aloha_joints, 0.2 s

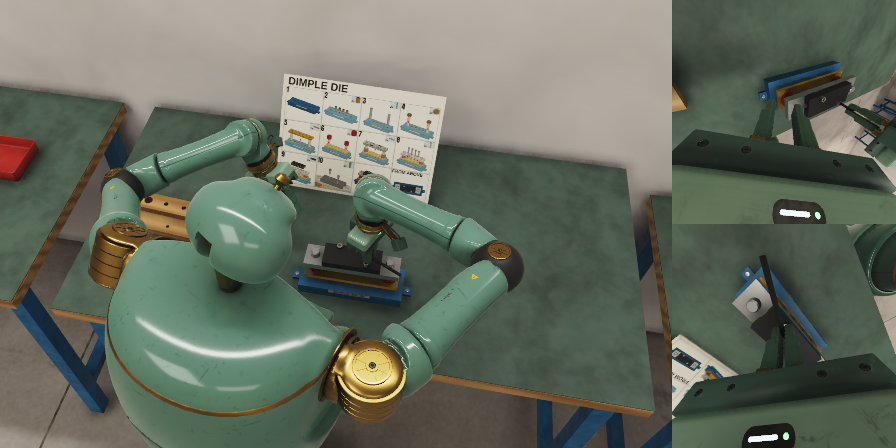R joints 94 23 -98 104 117 -98 28, 423 -63 162, 0 0 -100, -99 14 0, 5. L joints 55 46 -49 107 117 -100 -100, 449 155 174, 0 -50 -87, 0 -87 50, 24. Torso joints 390. Base. Camera -340 -391 1352, 54 29 -79, 48 -88 0
[0.961, 0.797, -0.863, 1.861, 2.044, -1.746, -1.742, 0.22, 1.638, 0.410, -1.715, 1.812, 2.044, -1.713, 0.497, 0.05, 0.390, 0.000, 0.000, 0.000]

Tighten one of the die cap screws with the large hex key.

[0.962, 0.795, -0.863, 1.858, 2.045, -1.747, -1.742, 0.22, 1.671, 0.401, -1.763, 1.809, 2.048, -1.665, 0.776, 0.00, 0.390, 0.000, 0.000, 0.000]
